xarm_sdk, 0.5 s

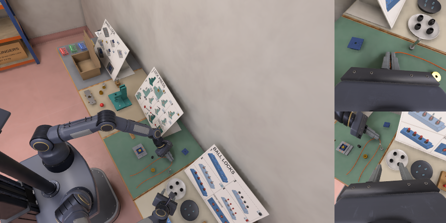R 479 -369 152, 58 33 -74, 50 -86 0, 50. L 640 -189 21, 22 -70 -68, -95 -30 0, 3. Base. Camera 254 -442 1253, 39 39 -84, 82 -55 12
right.set_servo_cartesian([479.4, -368.7, 152.1, 179.8, -41.9, 30.3])
right.set_gripper_position(385)
left.set_servo_cartesian([640.3, -189.4, 21.0, 179.9, -47.0, -72.6])
left.set_gripper_position(25)
base.move(0.0, 0.0, 0.0)

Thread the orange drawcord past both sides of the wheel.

right.set_servo_cartesian([479.2, -368.8, 152.2, 179.8, -41.9, 30.3])
left.set_servo_cartesian([579.1, -186.7, 95.3, 180.3, -46.3, -73.7])
left.set_gripper_position(50)
